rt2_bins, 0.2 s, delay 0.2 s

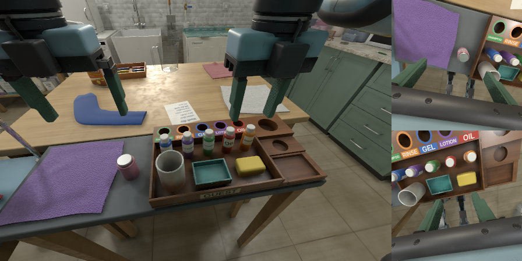R 434 -145 187, -1 0 -100, 1 -100 0, 56. L 477 144 189, 0 0 -100, 0 -100 0, 110. Base. Head -9 42. Camera 235 -13 336, 73 -11 -67, -15 -99 0

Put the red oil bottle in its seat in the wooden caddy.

0 144 128 110 128 127 128 160 128 128 128 128 128 128 0 128 128 128 128 128
